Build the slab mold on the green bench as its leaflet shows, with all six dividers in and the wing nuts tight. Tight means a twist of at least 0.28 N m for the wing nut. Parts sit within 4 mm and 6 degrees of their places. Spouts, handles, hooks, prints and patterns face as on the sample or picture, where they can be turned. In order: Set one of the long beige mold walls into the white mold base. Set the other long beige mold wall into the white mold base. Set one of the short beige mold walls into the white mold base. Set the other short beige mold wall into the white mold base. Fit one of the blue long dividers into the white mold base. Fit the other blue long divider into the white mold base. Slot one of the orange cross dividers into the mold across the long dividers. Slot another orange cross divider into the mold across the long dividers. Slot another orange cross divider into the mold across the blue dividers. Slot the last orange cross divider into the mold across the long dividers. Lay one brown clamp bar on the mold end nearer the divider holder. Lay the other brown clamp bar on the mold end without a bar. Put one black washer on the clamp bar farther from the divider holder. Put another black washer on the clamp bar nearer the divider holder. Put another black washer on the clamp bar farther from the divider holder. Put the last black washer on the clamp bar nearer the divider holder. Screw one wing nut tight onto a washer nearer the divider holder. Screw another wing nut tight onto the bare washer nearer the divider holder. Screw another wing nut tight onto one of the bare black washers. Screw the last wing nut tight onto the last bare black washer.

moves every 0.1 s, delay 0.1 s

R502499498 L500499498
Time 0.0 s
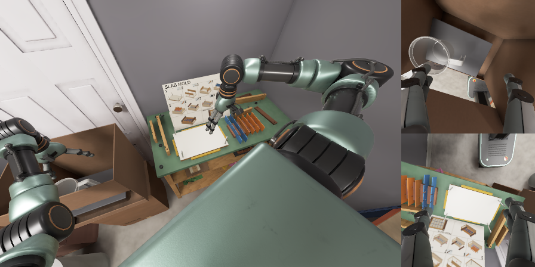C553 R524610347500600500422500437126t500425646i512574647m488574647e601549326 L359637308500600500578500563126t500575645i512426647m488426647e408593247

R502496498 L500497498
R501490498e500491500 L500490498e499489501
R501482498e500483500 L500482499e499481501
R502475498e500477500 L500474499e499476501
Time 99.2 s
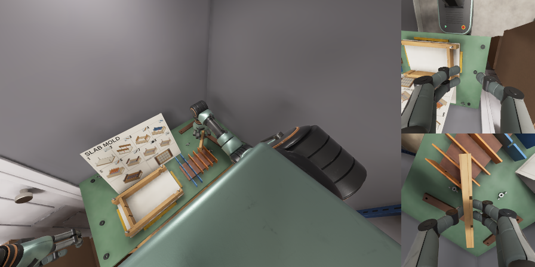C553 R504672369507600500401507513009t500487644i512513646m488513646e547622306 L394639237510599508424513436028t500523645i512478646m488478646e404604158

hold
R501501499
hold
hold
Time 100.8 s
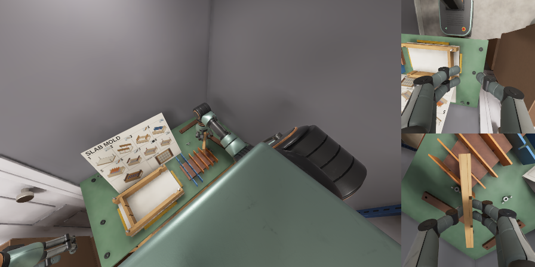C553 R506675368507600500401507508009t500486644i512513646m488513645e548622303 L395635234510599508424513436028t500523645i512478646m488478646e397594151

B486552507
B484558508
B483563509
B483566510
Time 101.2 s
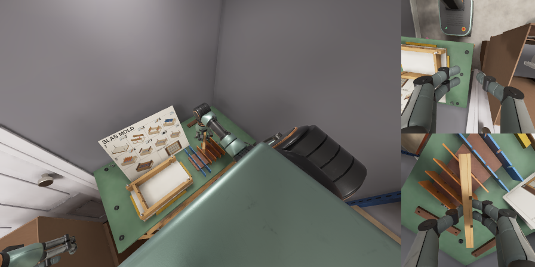C553 R506675368507600500401507508009t500486644i512513646m488513645e549622304 L395635235511599508424513436028t500523645i512478646m488478646e398593152

L502498501 B482567509
B483564509
B484560509
B486555508
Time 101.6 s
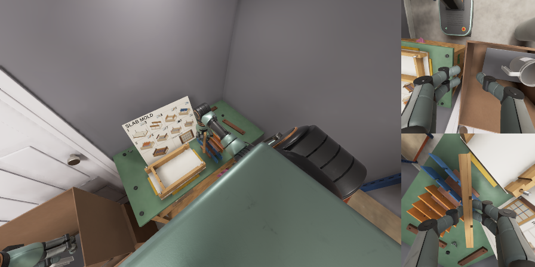C553 R507675369508600500401508508009t500486644i512513646m488513645e550622305 L395635235511599508424513436028t500523645i512478646m488478646e399594153

B488545506
B491535505
B494523504
B497511502
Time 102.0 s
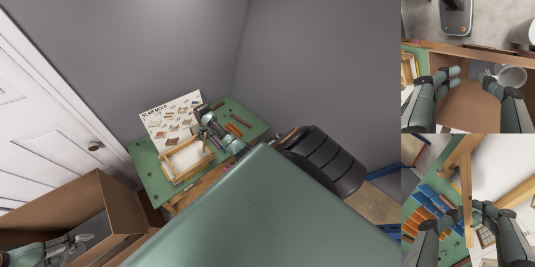C553 R507674370508600500401508508009t500486644i512513646m488513645e551622307 L395636236511599509424514436028t500523645i512478646m488478646e400595155

hold
hold
hold
hold
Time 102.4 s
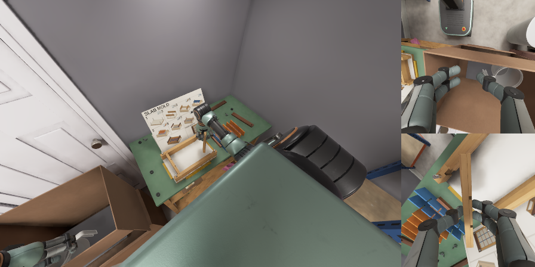C553 R507675369508600500401508508009t500486644i512513646m488513645e549622305 L395635235511599508424513436028t500523645i512478646m488478646e399595153

hold
hold
hold
hold
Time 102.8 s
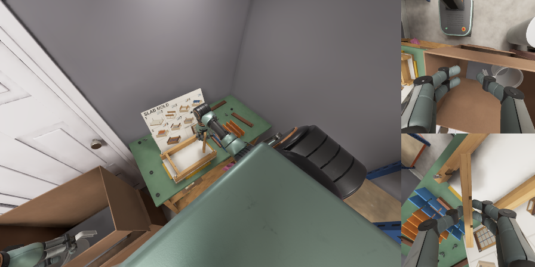C553 R506674369508600500401508508009t500486644i512513646m488513645e550622305 L395635235511599508424513436028t500523645i512478646m488478646e399594153

hold
hold
R505499493500495501500
R510499485500488501500
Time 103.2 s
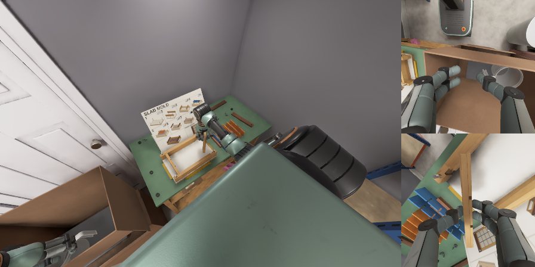C553 R506675369508600500401508508009t500486644i512513646m488513645e549622304 L395635235511599508424513436028t500523645i512478646m488478646e398594153

R516500477500480502500
R518500476500476502500
R511501486499472503500
R500501501499472503500
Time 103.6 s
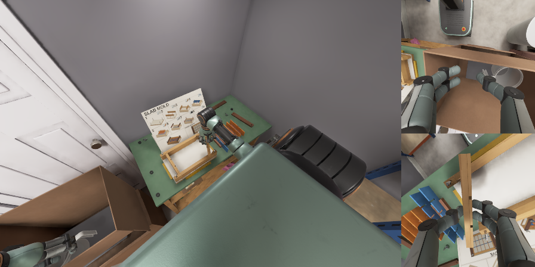C553 R512675361505600502401505484009t500486644i512513646m488513645e559623299 L395635235511599508424513436028t500523645i512478646m488478646e399594153

R489501515499473503500
R484501522499476502500
R487503518499483501500
R493506510500490501500
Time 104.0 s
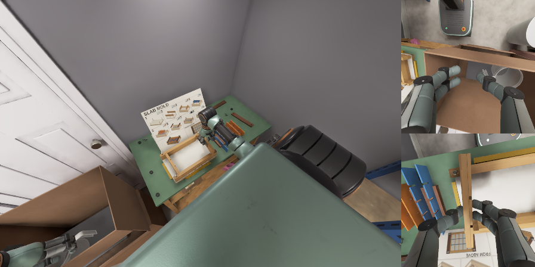C553 R508676366501600501414501448009t500486644i512513646m488513645e557622302 L395635235511599508424513436028t500523645i512478646m488478646e398594153

R498504503
R501501500
hold
hold
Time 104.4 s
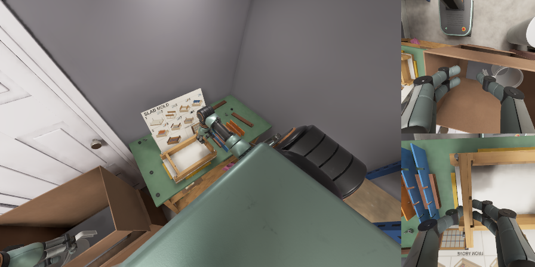C553 R506678368500600501419500441009t500486644i512513646m488513645e554622304 L395635235511599508424513436028t500523645i512478646m488478646e399594153

hold
hold
hold
R500499500
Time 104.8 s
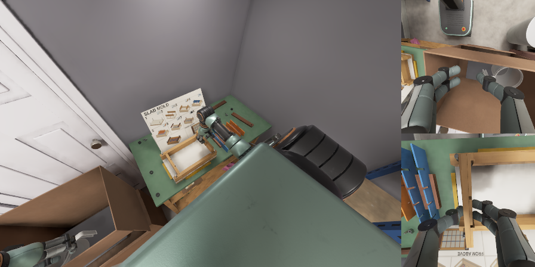C553 R506678368500600501419500441009t500486644i512513646m488513645e554622304 L395635235511599508424513436028t500523645i512478646m488478646e399594153

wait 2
R501499499
hold
R500499499
R499500498500500499500
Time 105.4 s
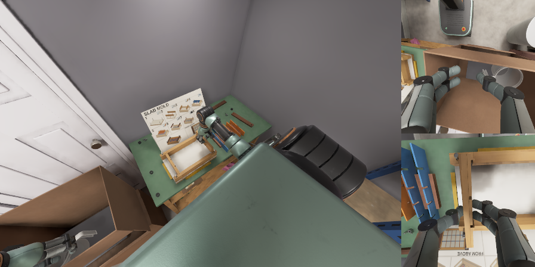C553 R506678368500600501419500441009t500486644i512513646m488513645e554622304 L395635235511599508424513436028t500523645i512478646m488478646e399594153

R498501497
R498501497
R498501498
R500502499
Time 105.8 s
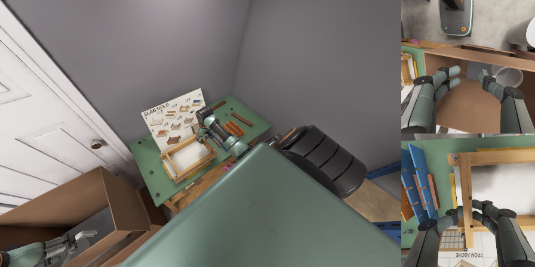C553 R505678368501600501419501441009t500486644i512513646m488513645e552622303 L395635235511599508424513436028t500523645i512478646m488478646e399594153

R501504499t500516493i500483492m500484493
R501504499
R501503499
hold
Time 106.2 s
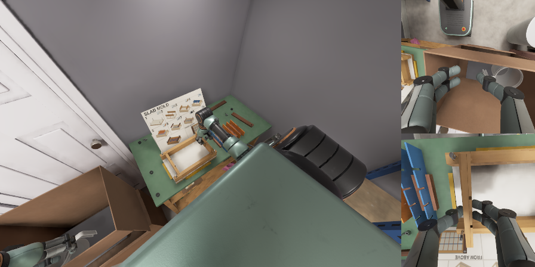C553 R505680368501600501419501441009t500486644i512513645m488513645e552623303 L395635235511599508424513436028t500523645i512478646m488478646e399594153

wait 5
R501499499
hold
hold
R501505499
R501512499
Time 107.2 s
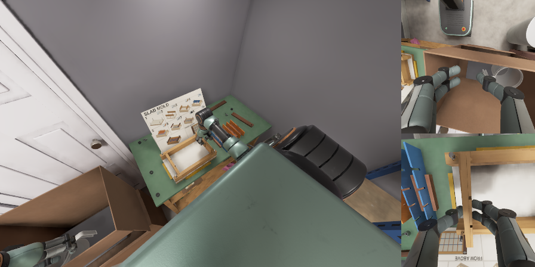C553 R505681368501600501419501441009t500486644i512512645m488512645e552623302 L395635235511599508424513436028t500523645i512478646m488478646e399594153

R501517499
R500517500
R500516500
R501514499
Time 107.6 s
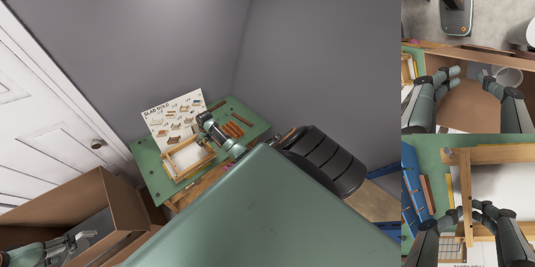C553 R505687367501600501419501441009t500486644i512512645m488512645e550623302 L395635235511599508424513436028t500523645i512478646m488478646e399594153

R501510499500500500500
R501507499
hold
hold
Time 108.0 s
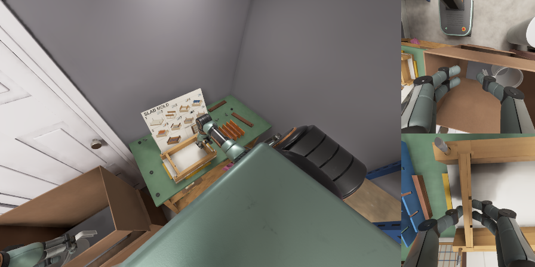C553 R505692367501600501419501441009t500486644i512512645m488512645e549623301 L395635235511599508424513436028t500523645i512478646m488478646e399594153

hold
Rt500513495i500488495m500488495
Rt500504499i500496499m500496499
R501498499t500499500i500501500m500501500
R501495499t500498500i500502500m500502500
R501486500t500497500i500503500m500503500
R501476500500501500500t500496500i500504500m500504500
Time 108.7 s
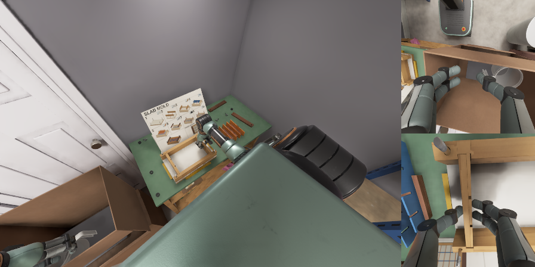C553 R505692367501600501419501441013t500484645i512514646m488514646e549623301 L395635235511599508424513436028t500523645i512478646m488478646e399594153

R503466501500507500500t500495500i500506500m500506500
R505464501500514501500
R507472504500523501500t500497501i500504501m500504501
R509486504500528501500
